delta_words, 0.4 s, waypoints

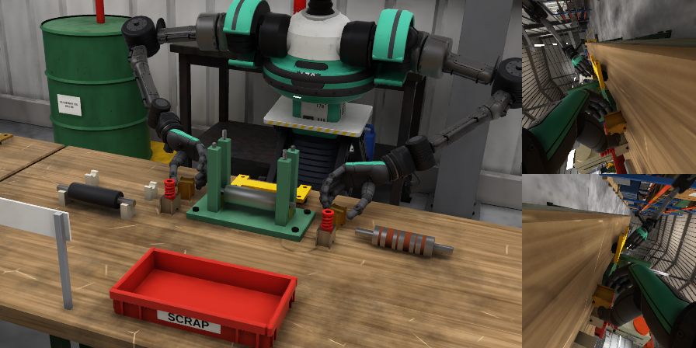R -154 608 1322, -8 50 -86, 100 0 -9, 41, tips 15 19 124, 21 75 125, 4 76 126, -12 76 121, -28 78 109. L 191 607 1198, -50 51 -70, 81 0 -58, 42, tips 15 -18 124, 21 -75 125, 4 -76 125, -12 -76 122, -27 -79 109. Base. Camera 637, 1 40 92, 100 -3 0

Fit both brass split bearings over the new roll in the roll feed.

R right 0 tipaway 0 close 15t500509500i500491500m500489499r500490500l500490500 L up 1 close 16t500490500i500510500m500510500r500511500l500510500
